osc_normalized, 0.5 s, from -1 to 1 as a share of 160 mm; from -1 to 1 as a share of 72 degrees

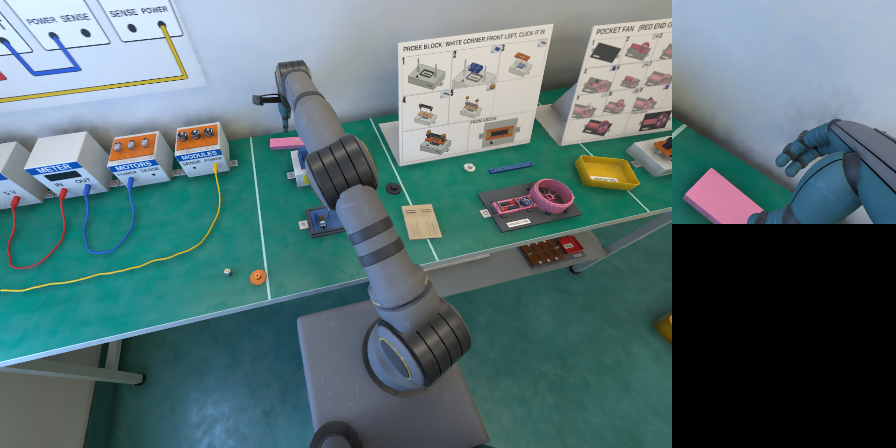R 694 124 83, 2 16 -99, 99 -14 0, 46, tips 13 10 105, 18 68 105, 3 69 105. Base. Camera 7 143 601, 52 -13 -84, -23 -97 0

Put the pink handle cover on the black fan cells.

[-0.010, 0.023, -0.336, -0.098, 0.011, 0.002, -0.15, 0.000, 0.000, 0.000, 0.000, 0.000, 0.000, 0.000, 0.000, 0.000, 0.000, 0.000, 0.000]
